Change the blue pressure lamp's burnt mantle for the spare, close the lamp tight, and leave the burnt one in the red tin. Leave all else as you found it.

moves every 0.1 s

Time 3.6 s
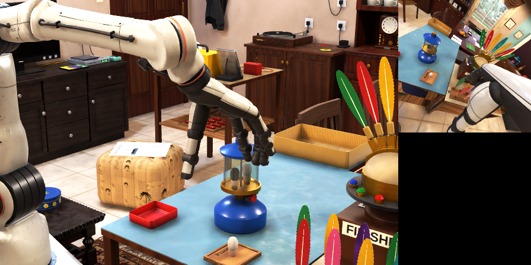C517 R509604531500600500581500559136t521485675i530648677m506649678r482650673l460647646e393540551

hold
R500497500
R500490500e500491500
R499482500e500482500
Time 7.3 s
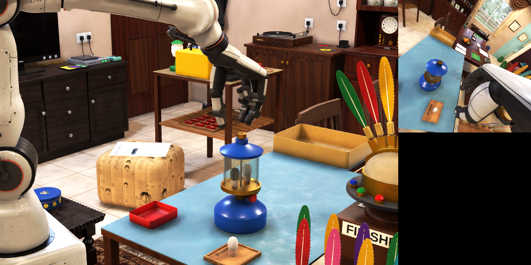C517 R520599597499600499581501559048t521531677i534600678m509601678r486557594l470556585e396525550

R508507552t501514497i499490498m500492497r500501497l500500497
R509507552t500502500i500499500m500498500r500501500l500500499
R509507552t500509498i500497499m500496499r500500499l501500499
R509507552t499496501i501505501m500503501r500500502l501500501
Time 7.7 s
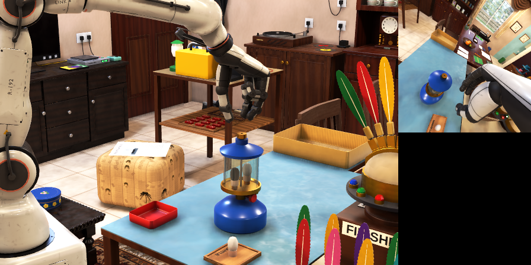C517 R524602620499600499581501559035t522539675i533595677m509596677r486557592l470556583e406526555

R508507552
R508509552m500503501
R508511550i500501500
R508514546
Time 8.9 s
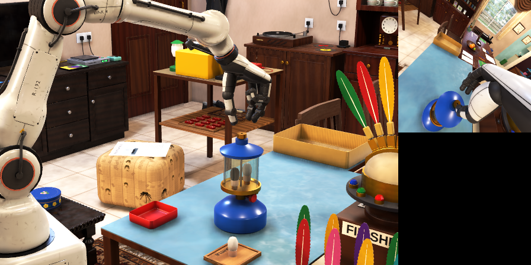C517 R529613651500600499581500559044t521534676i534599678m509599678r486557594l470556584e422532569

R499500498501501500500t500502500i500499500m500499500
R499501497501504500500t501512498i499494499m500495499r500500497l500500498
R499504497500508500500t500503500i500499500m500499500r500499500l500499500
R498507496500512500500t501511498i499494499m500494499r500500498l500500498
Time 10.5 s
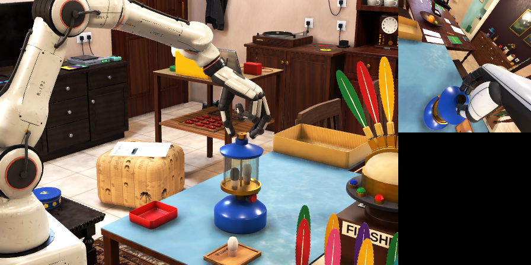C517 R528623649500600501599500489039t521537676i533597678m509596678r486557594l470555585e423534576

R499499499499543500500
R499499499499543500500
R499500500499540500500
R499500500499537501500
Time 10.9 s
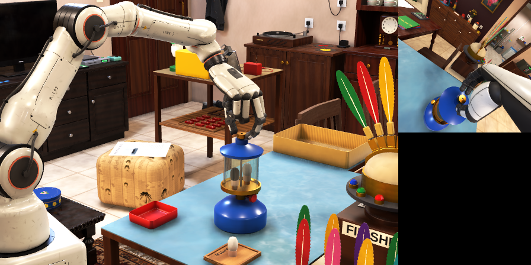C517 R529622649501600501573500432039t521537676i533597678m509596678r486557594l470555585e430543590

R499501499499534501500
R499501499499526501500
R498501499499516502500
R498500499499508502500
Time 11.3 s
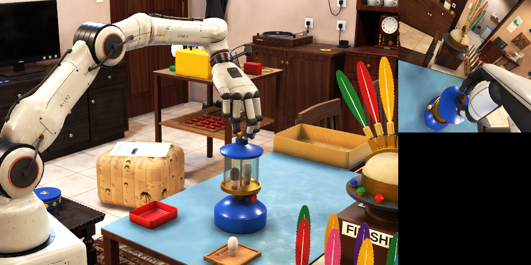C517 R528622650501600500546500411039t521537676i533597678m509596678r486557594l470555585e439555599

hold
hold
hold
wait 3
R500498497
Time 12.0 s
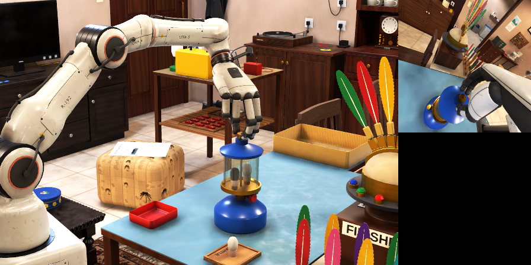C517 R528622650500600500545500411039t521537676i533597678m509596678r486557594l470555585e440556600

hold
hold
hold
R499500498t500504500i500497500m500495500
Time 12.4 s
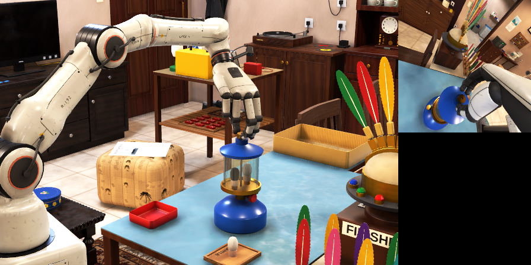C517 R528622649500600500545500411038t521537676i533596678m509596678r486557594l470555585e440556600

R498500497
Rt500504501i500497501m500495500
Rt500504501i500497501m500495500
Rt500504500i500496500m500495500
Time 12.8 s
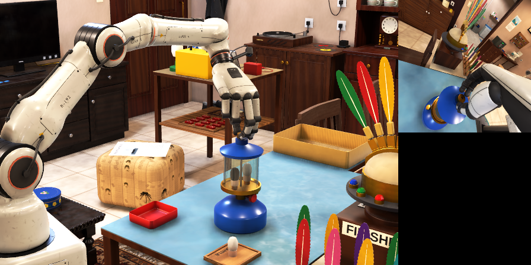C517 R528622649500600500545500411027t522542677i533592678m509589678r486557594l470555585e439555600

Rt500506500i500494500m500495500
Rt500502500i500494500m500495500
Rt500501499i500494500m500494500
R500499498500496500500i500494500m500494500
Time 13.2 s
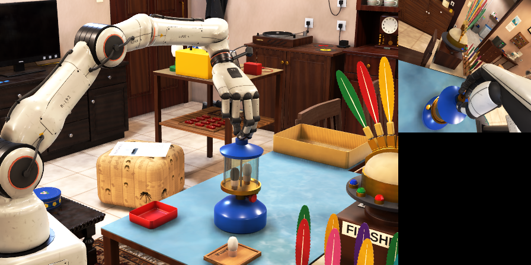C517 R528622649500600500546500411020t522543677i534585679m509583679r486557594l470555585e439555600

R500499498501492500500t500509498i500497499m500498499r500500499l501500499
R499499499501486500500t501518496i499496498m500496497r500500496l501501497
R499499499500481499500t501521494i499494497m499495496l501501496
R500499499500483499500t501520494i498493497m499493496r500500496l501501496
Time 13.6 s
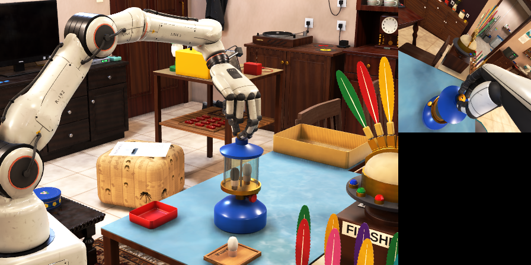C517 R528623649500600500562500422017t522545677i534585678m509583678r486557591l470556582e435549595

R500498498501488500500t501521494i498491497m499492496r500500496l501501496
R500498498501494500500t501522493i498489496m500491496r500500496
Rt501523493r500501496l500501497
Rr500501496l500501497
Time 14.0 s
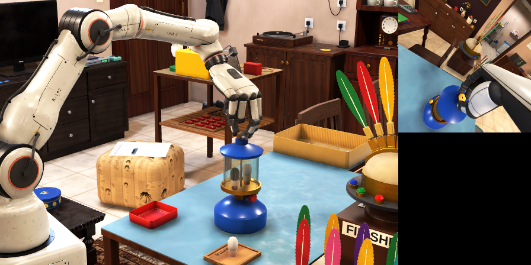C517 R528623649500600500571500429016t522546677i534585678m509582677r486557585l470558577e432546592

Rt501520494i498491497m500492497r500501496l500501497
R501498498500499499500r500501496l500501497
R501498498500494499500l500501497
R500498498500487500500t501523493i498490497m499491496r499502498
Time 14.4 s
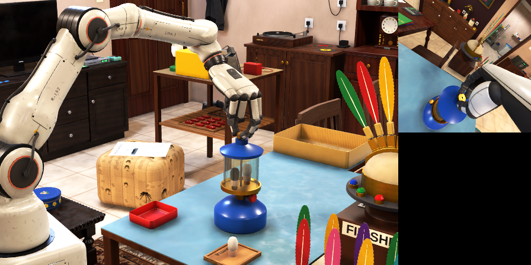C517 R528623649500600500575500434016t522546677i534585678m509583678r486558581l469559573e432544591

R501498498500474500500i498489497
R501499498500463500500t502523493r499502499
R500499498501458500500
R500499498501455500500
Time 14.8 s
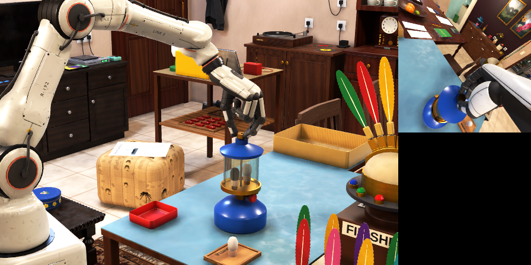C517 R528623649499600499597501476016t521546677i534585678m508582677r486560580l469559572e425536581

R500499498502459499500
R500499498502465500500
R500499498502470500500
R500499498502474500500
